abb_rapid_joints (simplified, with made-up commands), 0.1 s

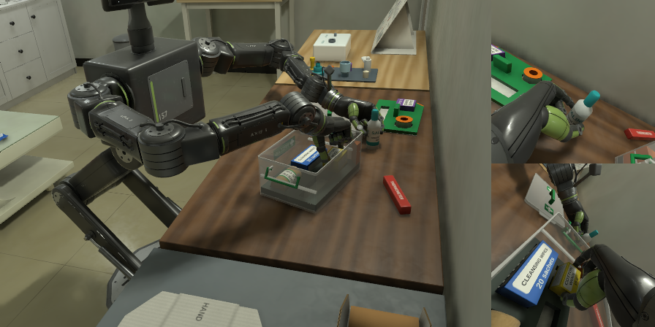R joints 89 19 -86 80 104 -44 -35, 543 81 838, 22 19 -96, 5 98 21, 34, tips 14 13 124, 15 79 125, 6 45 62, -10 43 56, -22 42 51. L joints 59 70 -72 116 12 -41 146, 575 268 827, 63 -63 -45, -71 -70 0, 18, tips 15 -24 125, 15 -70 126, 6 -44 74, -10 -40 66, -21 -39 60. Torso joints 238. Base. Camera 928 -879 1396, -49 72 -49, 84 53 -6
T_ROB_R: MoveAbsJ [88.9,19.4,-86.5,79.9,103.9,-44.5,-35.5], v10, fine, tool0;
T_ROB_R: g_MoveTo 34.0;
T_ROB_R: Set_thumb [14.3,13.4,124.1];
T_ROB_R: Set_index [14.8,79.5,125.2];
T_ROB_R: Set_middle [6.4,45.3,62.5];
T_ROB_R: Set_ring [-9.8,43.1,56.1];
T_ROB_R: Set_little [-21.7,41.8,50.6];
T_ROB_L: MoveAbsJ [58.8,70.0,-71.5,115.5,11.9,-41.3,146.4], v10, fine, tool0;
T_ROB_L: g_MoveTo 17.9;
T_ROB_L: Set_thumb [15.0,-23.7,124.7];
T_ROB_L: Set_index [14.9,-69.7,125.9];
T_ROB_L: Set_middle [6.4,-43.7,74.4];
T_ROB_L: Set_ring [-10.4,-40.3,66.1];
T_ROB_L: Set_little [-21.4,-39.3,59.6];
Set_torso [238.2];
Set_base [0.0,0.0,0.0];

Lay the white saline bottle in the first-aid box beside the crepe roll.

T_ROB_R: MoveAbsJ [88.2,19.5,-86.6,79.9,103.4,-44.0,-35.8], v30, fine, tool0;
T_ROB_R: g_MoveTo 19.0;
T_ROB_R: Set_thumb [14.5,22.4,123.2];
T_ROB_R: Set_index [15.9,70.7,124.4];
T_ROB_R: Set_middle [6.4,44.5,63.0];
T_ROB_R: Set_ring [-10.0,42.5,55.8];
T_ROB_R: Set_little [-21.2,41.3,51.4];
T_ROB_L: g_MoveTo 2.0;
T_ROB_L: Set_thumb [15.0,-30.7,122.7];
T_ROB_L: Set_index [15.9,-61.7,123.9];
T_ROB_L: Set_middle [6.4,-43.7,71.4];
T_ROB_L: Set_ring [-10.4,-40.3,63.1];
T_ROB_L: Set_little [-20.4,-39.3,56.6];
